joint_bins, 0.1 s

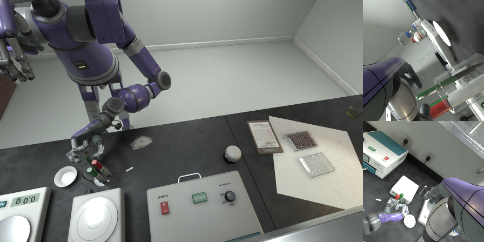R joints 153 20 -77 113 -81 101 -85, 355 26 384, 0 0 -100, 100 0 0, 96, tips 15 -12 123, 21 106 124, 4 106 125, -13 107 122. L joints 35 35 -38 124 -18 -26 -39, 531 66 128, 99 12 3, -12 99 -2, 20, tips 16 -22 107, 17 -71 108, 6 -43 71, -10 -42 62. Torso joints 459. Camera 780 295 654, -54 17 -82, 22 97 5

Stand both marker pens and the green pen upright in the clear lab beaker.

128 128 128 128 128 128 128 255 128 128 128 128 128 128 128 128 128 128 128 128 131 129 127 130 131 125 128 64 128 132 128 128 124 128 128 128 128 128 128 128 128
